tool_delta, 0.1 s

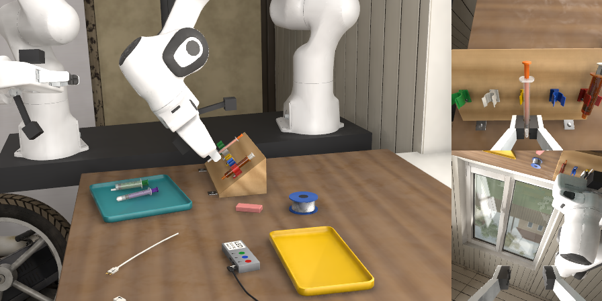R -292 164 1087, 100 0 -3, 3 26 97, 40. L -37 360 1244, 57 82 9, 16 0 -99, 5. Camera 1162, -1 27 96, 100 3 0

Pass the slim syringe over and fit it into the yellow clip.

L500496513500500500495
